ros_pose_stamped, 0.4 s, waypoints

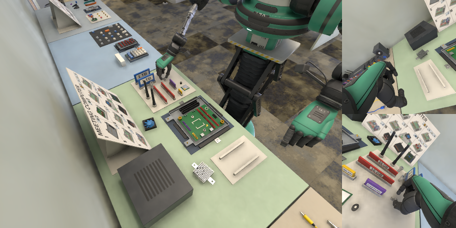R 347 -339 26, 9 -2 -100, 98 -17 10, 8, tips 15 30 124, 15 64 125, 6 44 74, -10 40 66, -21 39 60. L 414 329 214, 1 0 -100, -100 2 -1, 24, tips 17 -20 107, 16 -74 108, 6 -44 74, -10 -40 66, -21 -39 59. Base. Camera 846 295 703, -39 -47 -79, -72 69 -5
right_pose: {position: {x: 0.3473, y: -0.3392, z: 0.0257}, orientation: {x: 0.766, y: 0.641, z: 0.028, w: 0.039}}
right_gripper: {position: 0.0083}
right_thumb: {thumb_x: 0.0147, thumb_y: 0.0303, thumb_z: 0.1242}
right_index: {index_x: 0.0152, index_y: 0.0636, index_z: 0.1253}
right_middle: {middle_x: 0.0062, middle_y: 0.0435, middle_z: 0.0738}
right_ring: {ring_x: -0.0097, ring_y: 0.0397, ring_z: 0.0661}
right_little: {little_x: -0.0209, little_y: 0.0394, little_z: 0.0596}
left_pose: {position: {x: 0.4142, y: 0.3288, z: 0.2143}, orientation: {x: -0.700, y: 0.714, z: -0.003, w: 0.000}}
left_gripper: {position: 0.0244}
left_thumb: {thumb_x: 0.0165, thumb_y: -0.0196, thumb_z: 0.1067}
left_index: {index_x: 0.0164, index_y: -0.0745, index_z: 0.1077}
left_middle: {middle_x: 0.0062, middle_y: -0.0436, middle_z: 0.0739}
left_ring: {ring_x: -0.0099, ring_y: -0.0404, ring_z: 0.0658}
left_little: {little_x: -0.0214, little_y: -0.0393, little_z: 0.0593}
base: {forward: 0.0000, left: 0.0000, turn_left: 0.000}

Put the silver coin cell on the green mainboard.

right_pose: {position: {x: 0.3472, y: -0.3391, z: 0.0195}, orientation: {x: 0.766, y: 0.641, z: 0.028, w: 0.039}}
right_gripper: {position: 0.0041}
right_thumb: {thumb_x: 0.0147, thumb_y: 0.0343, thumb_z: 0.1242}
right_index: {index_x: 0.0152, index_y: 0.0586, index_z: 0.1253}
right_middle: {middle_x: 0.0061, middle_y: 0.0436, middle_z: 0.0738}
right_ring: {ring_x: -0.0098, ring_y: 0.0397, ring_z: 0.0657}
right_little: {little_x: -0.0207, little_y: 0.0394, little_z: 0.0598}
left_pose: {position: {x: 0.4141, y: 0.3288, z: 0.2144}, orientation: {x: -0.700, y: 0.714, z: -0.004, w: 0.000}}
left_gripper: {position: 0.0247}
left_thumb: {thumb_x: 0.0168, thumb_y: -0.0194, thumb_z: 0.1067}
left_index: {index_x: 0.0164, index_y: -0.0743, index_z: 0.1076}
left_middle: {middle_x: 0.0062, middle_y: -0.0437, middle_z: 0.0739}
left_little: {little_x: -0.0212, little_y: -0.0393, little_z: 0.0594}
base: {forward: 0.0000, left: 0.0001, turn_left: 0.000}
